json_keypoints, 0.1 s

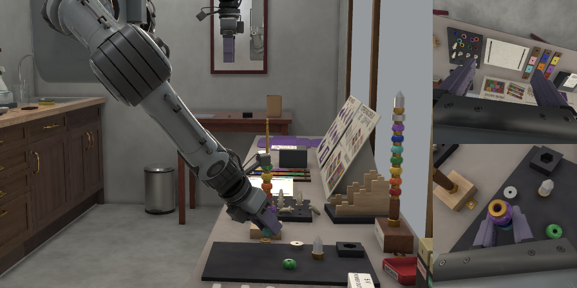R 421 -138 873, 52 47 -71, 69 -73 2, 27. L 295 445 1233, 0 0 -100, 0 100 0, 94. Base. Camera 409 -1334 1242, -9 98 -15, 100 9 0
{"right": {"points": [358.6, -195.1, 958.2, 404.9, -121.2, 872.4, 437.3, -155.6, 873.3]}, "left": {"points": [295.4, 445.4, 1353.3, 295.4, 502.5, 1233.3, 295.4, 388.5, 1233.3]}, "base": [0.0, 0.0, 0.000]}

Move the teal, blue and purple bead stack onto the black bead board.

{"right": {"points": [357.9, -198.1, 937.6, 413.5, -133.3, 852.7, 427.2, -147.8, 852.9]}, "left": {"points": [295.4, 445.5, 1353.4, 295.4, 502.5, 1233.4, 295.4, 388.5, 1233.4]}, "base": [-0.2, -0.1, -0.001]}
